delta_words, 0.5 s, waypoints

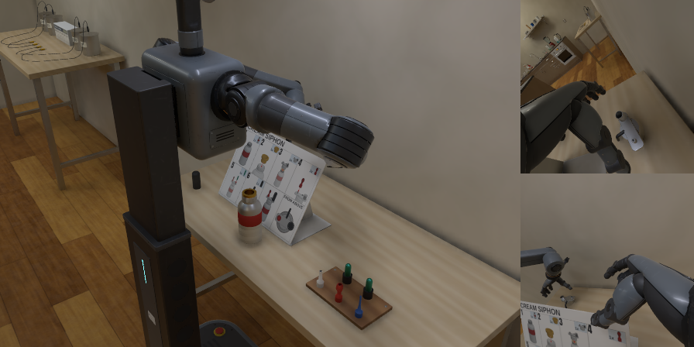R 194 674 1436, -46 61 64, 81 0 58, 48, tips 17 2 124, 27 90 125, 6 44 75, -13 41 66. L 54 875 1835, 0 100 0, 75 0 -66, 96, tips 17 25 116, 30 -118 116, 6 -120 117, -19 -119 114. Base. Camera 1010, -1 49 87, 100 1 0

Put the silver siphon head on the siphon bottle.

R down 1 tipaway 0 open 1t500499500i500500500m500500499r500500500 L left 1 down 45 away 5 tipaway 0t500500500i500500500m500500499r500500500 B501500500
